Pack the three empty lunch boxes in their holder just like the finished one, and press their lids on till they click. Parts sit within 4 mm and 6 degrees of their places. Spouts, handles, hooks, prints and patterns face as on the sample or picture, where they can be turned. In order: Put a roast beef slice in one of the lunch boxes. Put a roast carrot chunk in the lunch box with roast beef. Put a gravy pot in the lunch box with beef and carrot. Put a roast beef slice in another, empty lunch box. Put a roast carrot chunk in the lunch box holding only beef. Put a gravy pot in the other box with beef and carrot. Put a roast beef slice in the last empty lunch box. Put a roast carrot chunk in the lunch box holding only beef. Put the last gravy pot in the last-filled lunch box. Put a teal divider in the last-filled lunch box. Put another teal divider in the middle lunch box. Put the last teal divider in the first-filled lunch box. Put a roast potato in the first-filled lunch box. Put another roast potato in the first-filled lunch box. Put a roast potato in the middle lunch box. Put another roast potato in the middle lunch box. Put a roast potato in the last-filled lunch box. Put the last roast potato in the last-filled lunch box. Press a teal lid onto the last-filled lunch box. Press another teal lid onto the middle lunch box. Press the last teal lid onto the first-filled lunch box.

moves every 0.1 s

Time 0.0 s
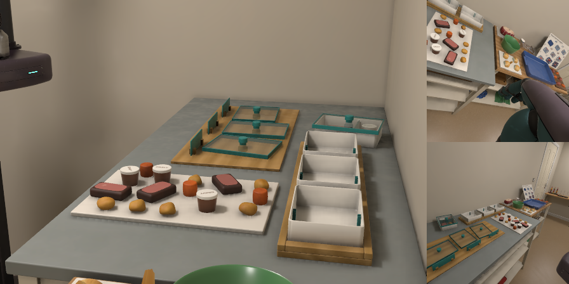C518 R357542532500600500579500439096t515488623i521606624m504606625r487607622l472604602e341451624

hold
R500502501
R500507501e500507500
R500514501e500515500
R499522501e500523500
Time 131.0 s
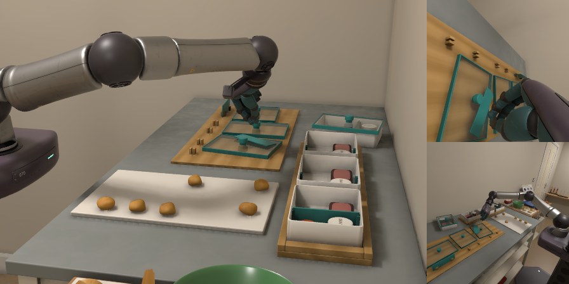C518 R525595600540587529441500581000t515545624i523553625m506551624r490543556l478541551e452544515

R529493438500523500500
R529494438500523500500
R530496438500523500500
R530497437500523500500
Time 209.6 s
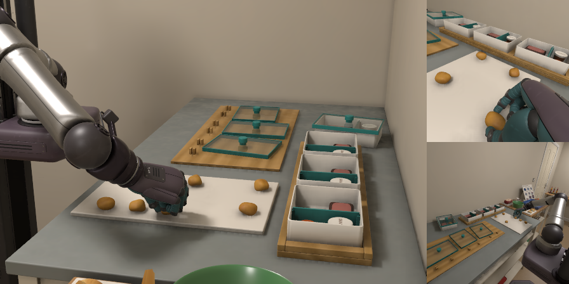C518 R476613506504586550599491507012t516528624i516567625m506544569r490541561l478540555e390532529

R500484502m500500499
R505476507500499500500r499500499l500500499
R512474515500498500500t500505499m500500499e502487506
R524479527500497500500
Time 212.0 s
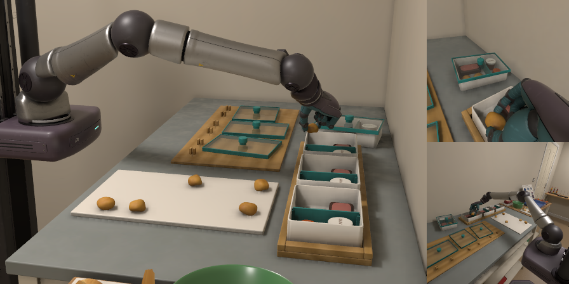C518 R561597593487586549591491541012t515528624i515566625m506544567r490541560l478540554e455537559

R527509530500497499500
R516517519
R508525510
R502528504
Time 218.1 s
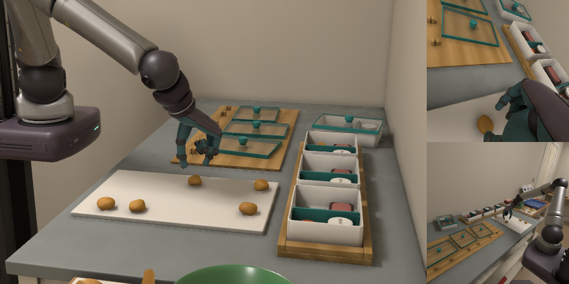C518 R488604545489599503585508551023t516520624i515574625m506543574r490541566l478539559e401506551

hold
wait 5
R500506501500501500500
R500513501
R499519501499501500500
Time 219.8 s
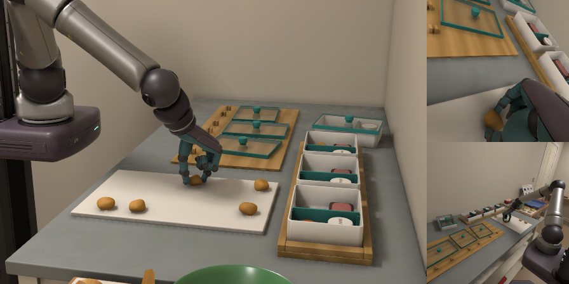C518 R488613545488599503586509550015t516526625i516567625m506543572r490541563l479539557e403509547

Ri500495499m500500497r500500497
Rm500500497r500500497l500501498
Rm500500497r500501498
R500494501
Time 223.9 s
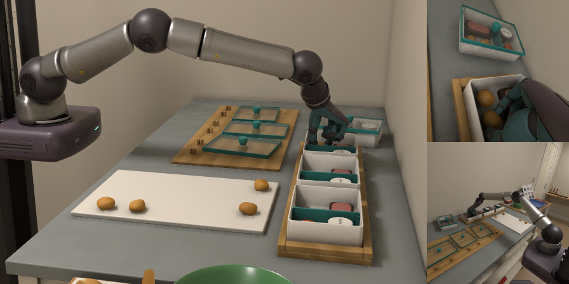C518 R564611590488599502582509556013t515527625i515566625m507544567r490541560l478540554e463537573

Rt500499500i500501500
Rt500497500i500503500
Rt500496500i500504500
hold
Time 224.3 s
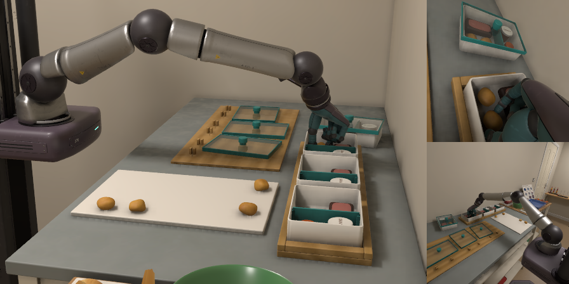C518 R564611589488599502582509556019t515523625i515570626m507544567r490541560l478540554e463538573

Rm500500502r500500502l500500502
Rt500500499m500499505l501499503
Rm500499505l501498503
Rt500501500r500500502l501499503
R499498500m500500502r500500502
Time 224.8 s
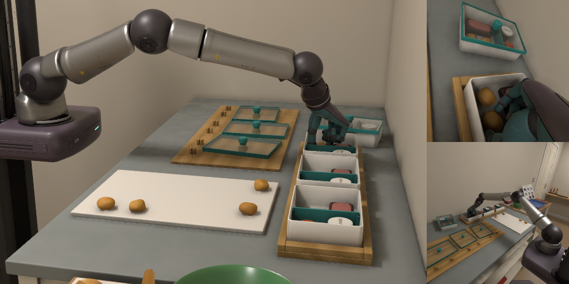C518 R564611589488599502582509556019t515523624i515570626m507543572r490541562l479539557e463538573

R500491500m500500502r500500502
R501482500r500500502l500500501
R502473501l500500501
R503470502
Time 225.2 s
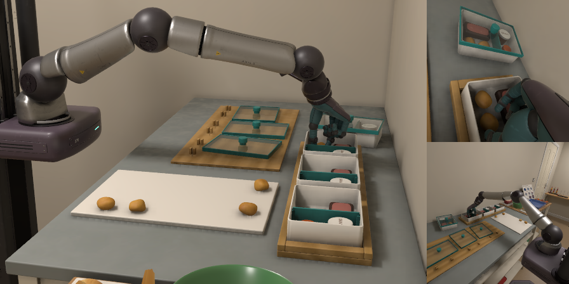C518 R565607590488599502582509556018t515524625i515570626m507543574r490541565l479539559e463536574

R503471501r500499501
R501475501
R500479500
R499482500
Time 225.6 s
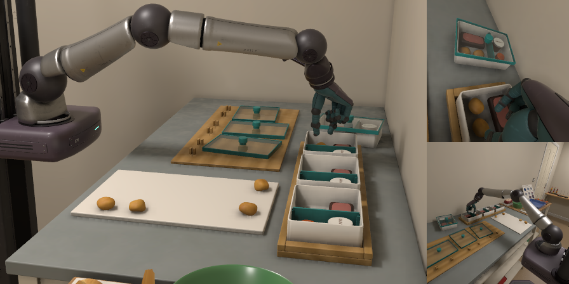C518 R566599590488599502582509556018t515524625i515570626m507543574r490540566l479539559e463535576

R499488500
hold
hold
hold
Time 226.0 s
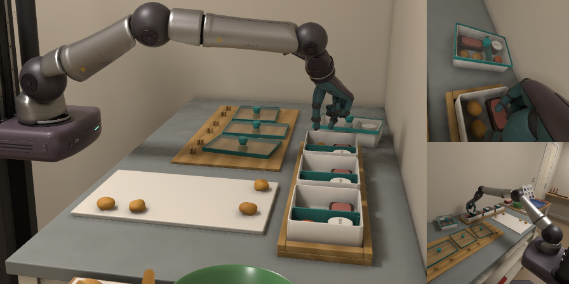C518 R566595590488599502582509556018t515524625i515570626m507543574r490540566l479539559e463534576

hold
B500497500
B500488500
B500475500
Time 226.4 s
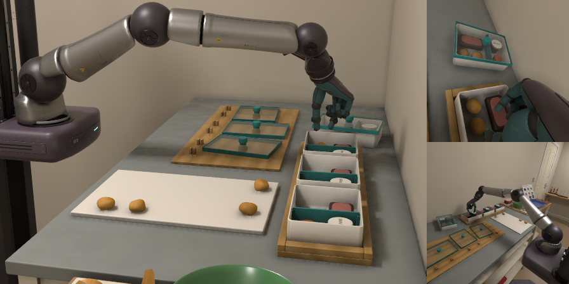C518 R565595588488599502582509556018t515524625i515570626m507543574r490540566l479539559e463534575

B500462500
B500451500
B500443500
B499439500
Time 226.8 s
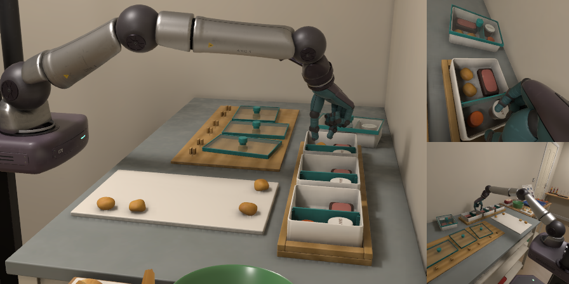C518 R560595565488599502582509556018t515524625i515570626m507543574r490540566l479539559e458534555

B499437500
B500438500
B500442500
R499499500 B500449499
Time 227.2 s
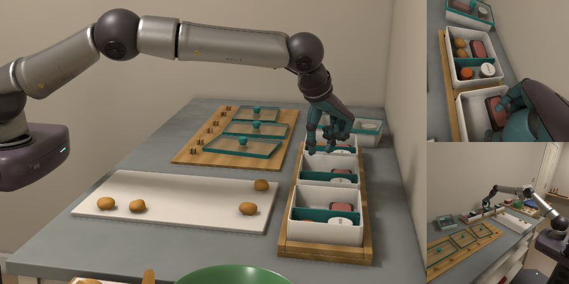C518 R554595540488599502582509556018t515524625i515570626m507543574r490540566l479539559e452534529

B500458499
B500469500
B500482500
hold
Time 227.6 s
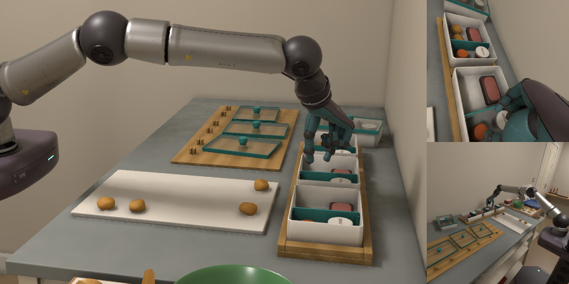C518 R551595528488599502583509556018t515524625i515570626m507543574r490540566l479539559e449534515

hold
hold
hold
hold
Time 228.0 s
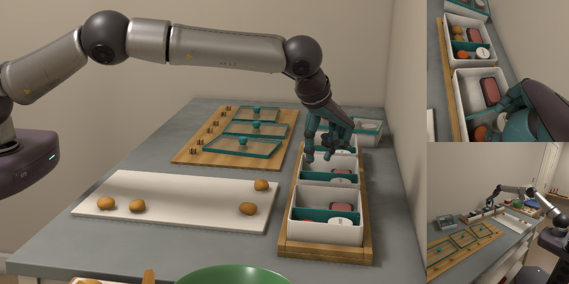C518 R552595529488599502582509556018t515524625i515570626m507543574r490540566l479539559e449534515

hold
hold
hold
R488499497501502501500t500497500i500503500
R476499494503505502500
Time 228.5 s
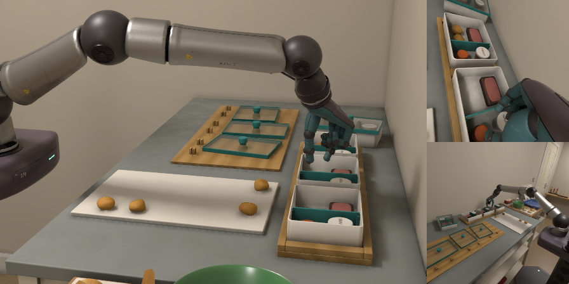C518 R552595529488599502583509556018t515524625i515570626m507543574r490540566l479539559e448533515

R458499490504509503500
R444500487506512505500
R435500485507514505500
R431501484508515506500
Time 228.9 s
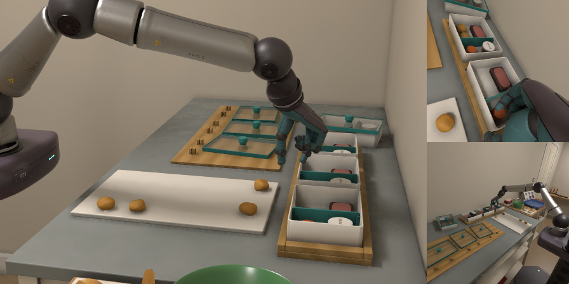C518 R535595525484598510588510546022t515521625i515573626m507543574r490540566l479539559e435519507

R429501484509515505500
R428502484509515505500
R428501484510515503500
R428501484510514502500
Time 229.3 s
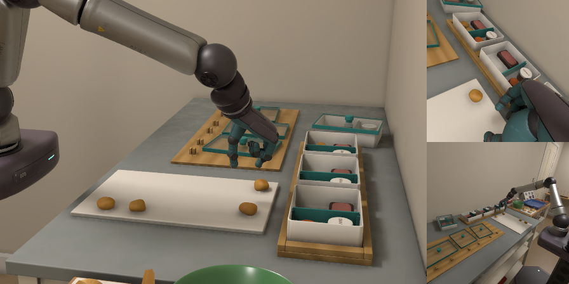C518 R511596520482596523595510530023t515521625i515573626m507543574r490540566l479539559e415506502

R428501484510514501500
R428501484511514499500
R428501484511514497500
R428501484511514494500
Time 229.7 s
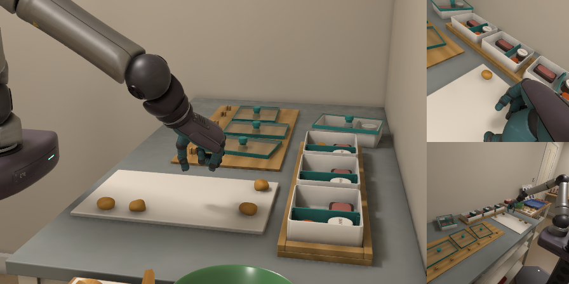C518 R491596516487593535598507517023t515521625i515573626m507543574r490540566l479539559e394499500

R431502485510514492500
R436503486509512491500
R447510488508510491500
R460516491506507492500
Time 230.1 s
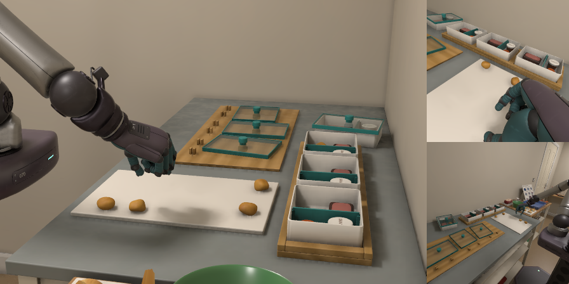C518 R467597511504588547600496501023t515521625i515573626m507543574r490540566l479539559e371498499

R476521495
R488520498502502497500
R495514500
R498507500
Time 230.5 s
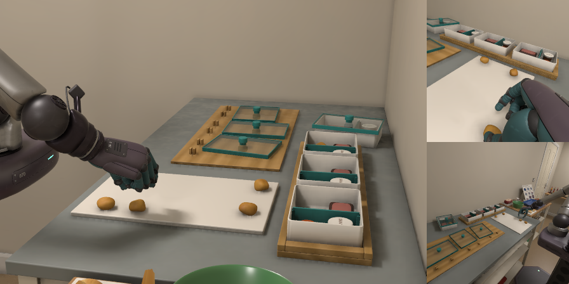C518 R461603510510586550599490496023t515521625i515573626m507543574r490540566l479539559e364504492

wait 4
R500500501
hold
hold
R500500501
hold
hold
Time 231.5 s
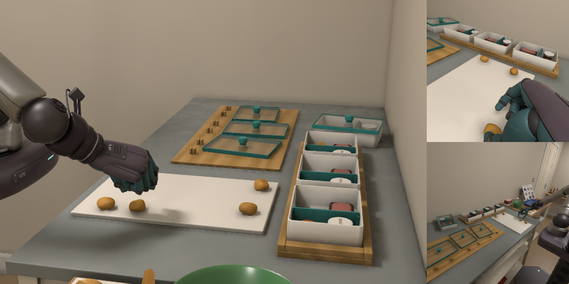C518 R461604510510586550599491496023t515521625i515573626m507543574r490540566l479539559e364505491

R500507500499498501500
R499514499499497501500
R499519499
R499520499t500507500i500494500
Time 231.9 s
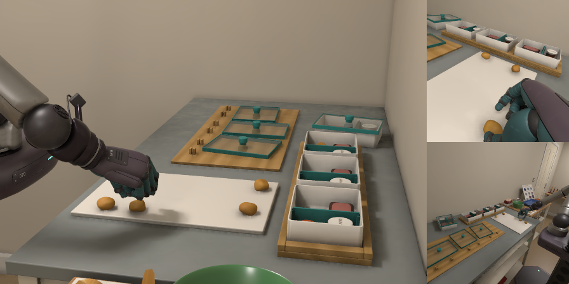C518 R461608510508586550600491499023t515521625i515573626m507543574r490540566l479539559e366507488

R500518500
R500514501t500507500i500494500
R500509501t500503499i500497499
Rt500506499i500494499m500500498r500500498l500501498
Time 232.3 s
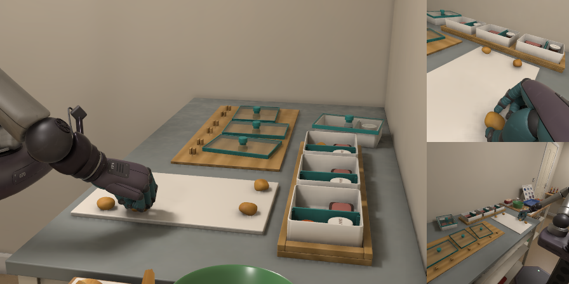C518 R461613510508586550600491499013t515527625i515568626m507543574r490540566l479539559e366511484

Rt500505499m500500497r500500497
Rm500500497l501500497
Ri501495499m500500497r500500497l501500498
Rm500500497l500500498
Rr500501498l500501498
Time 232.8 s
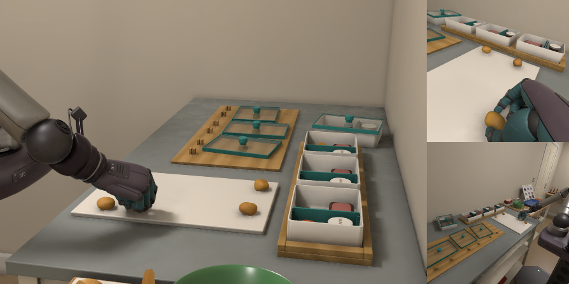C518 R461613510508586550600491499012t515528625i515566625m507543569r490540561l479540556e367511484

hold
R499495501
R500485501500499500500
R505477504
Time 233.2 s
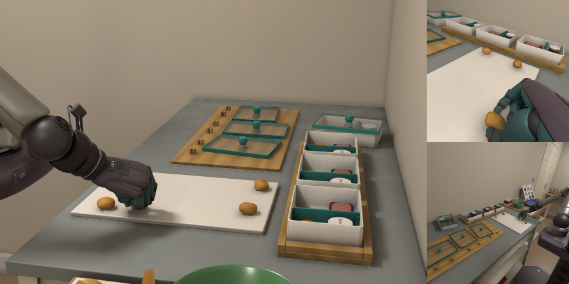C518 R461611510508586550600491499012t515528625i515566625m507543568r490541561l479540555e366510485

R514474507500498500500
R528478514500496500500
R543484520500494500500
R555488525500493500500
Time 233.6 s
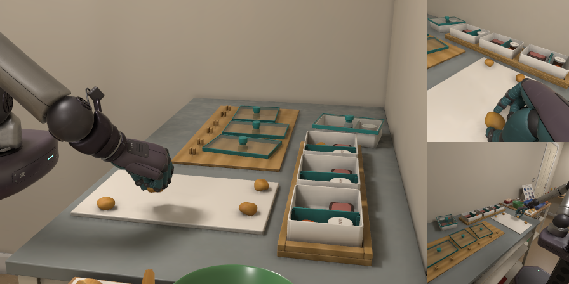C518 R471604514505587550600492504012t515528625i515566625m507543568r490541561l479540555e373506489

R561491528500492500500
R563491530500492500500
R564492530500492499500m500501499r500501499
R564492530500492499500
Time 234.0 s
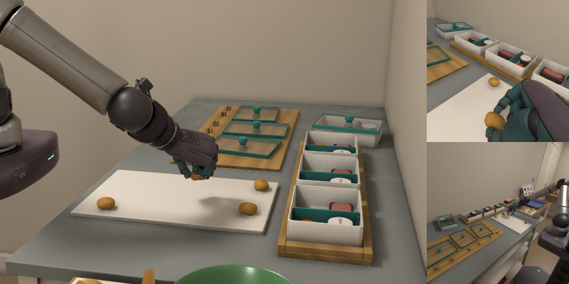C518 R492601524500586550599492514012t515528625i515566625m507544568r490541560l479540555e392508489

R564492530500492499500
R563491531500491499500
R563491531500492499500
R563492530500492500500
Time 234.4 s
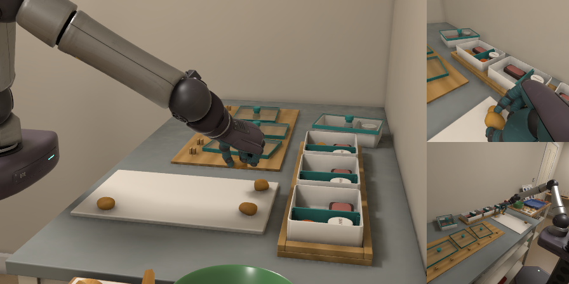C518 R511599532496586550597491523012t515528625i515566625m507544567r490542560l479540555e412513492

R563493530500492500500
R563494530500492499500
R563496530500492499500
R562498529500492499500
